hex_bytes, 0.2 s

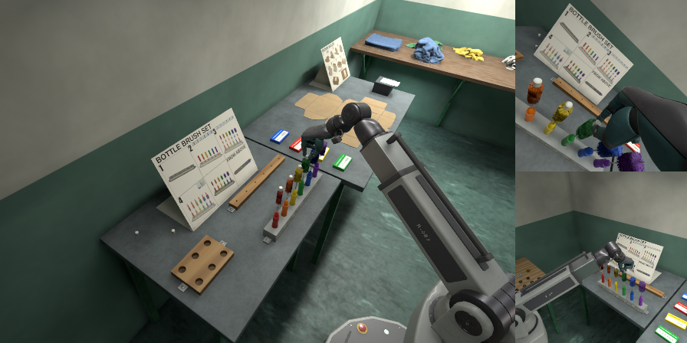R 220 636 816, 0 100 0, -84 0 55, 0, tips 16 41 122, 16 63 122, 7 35 84, -8 29 73, -16 31 63. Base. Camera 874, 4 66 75, 100 -6 0

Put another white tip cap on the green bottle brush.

8008027E0800800800FFF8008008008008008008008008008027F57DB7FD7F67DE800800800
